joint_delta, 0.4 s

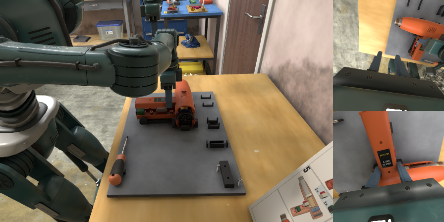R joints 84 2 -97 84 -96 83 83, 416 71 91, 0 0 -100, 0 100 0, 46. L joints 128 61 -117 121 -72 87 54, 374 256 253, 0 0 -100, -2 -100 0, 36. Torso joints 401. Base. Camera 419 -579 497, -2 82 -57, 100 -1 -4

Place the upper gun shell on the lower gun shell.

R491501493498492491498490 B500500500
